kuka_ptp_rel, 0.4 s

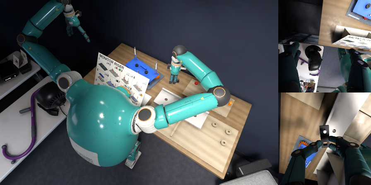R joints 108 77 -79 114 -72 88 40, 421 -222 1045, 0 1 -100, -94 -34 0, 15, tips 0 -15 144, 12 18 146, -12 18 146. L joints 148 104 -102 104 -61 115 -58, 332 409 1216, -1 0 -100, 0 -100 0, 126, tips 0 75 145, 12 -74 147, -12 -74 147. Torso joints 466. Base. Camera -220 -358 1876, 46 28 -84, 48 -88 -3

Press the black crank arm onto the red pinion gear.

R: PTP_REL {A1 4.37, A2 -16.16, A3 -1.13, A4 -10.55, A5 0.55, A6 0.24, A7 14.70}
R: GRIP(0.8)
L: PTP_REL {A1 0.05, A2 -0.01, A3 0.04, A4 0.01, A5 0.02, A6 0.04, A7 0.06}
